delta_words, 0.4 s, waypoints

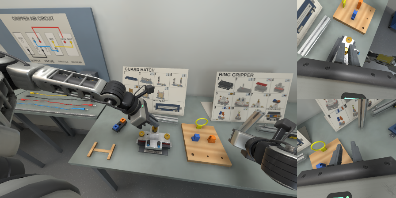R 362 350 220, 41 58 70, 86 0 -50, 24. L 29 330 266, 64 76 9, 14 0 -99, 11. Base. Head 22 38. Camera 494, 0 61 79, 100 0 0

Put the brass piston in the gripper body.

R right 0 tipnear 1 L left 1 down 4 away 1 tipaway 0 close 11 B500500500
